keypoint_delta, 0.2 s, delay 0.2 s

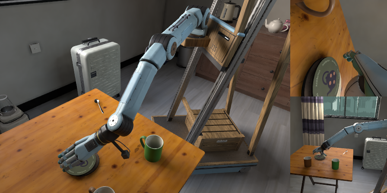R -216 660 484, -42 83 37, -69 -3 -73, 96, tips 16 -34 109, 21 127 110, 4 127 111, -13 128 107, -30 123 86. Camera 1338, 4 58 82, 100 -6 0

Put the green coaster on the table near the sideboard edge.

R486532503496501498500499495t500500500i500500500m500500500r500500500l500500500
